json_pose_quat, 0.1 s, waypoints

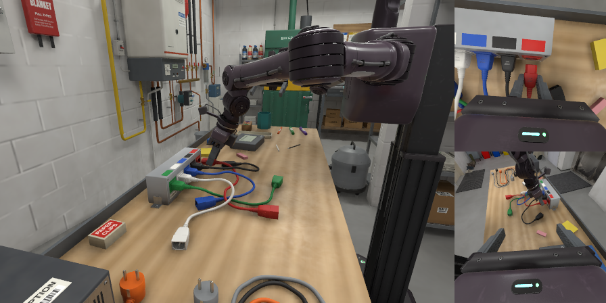R 425 -49 248, 12 85 -52, 99 -14 0, 110. L 541 264 53, 39 2 -92, 6 -100 0, 26. Camera 245 988 348, 30 -90 -32, -95 -32 0
{"right": {"position": [0.425, -0.049, 0.248], "rotation": [0.324, -0.657, -0.571, -0.370], "gripper": 0.110}, "left": {"position": [0.541, 0.264, 0.053], "rotation": [0.007, -0.980, -0.030, -0.199], "gripper": 0.026}}

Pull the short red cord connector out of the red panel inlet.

{"right": {"position": [0.425, -0.049, 0.247], "rotation": [0.325, -0.657, -0.571, -0.370]}, "left": {"position": [0.535, 0.263, 0.053], "rotation": [0.007, -0.980, -0.030, -0.196], "gripper": 0.000}}
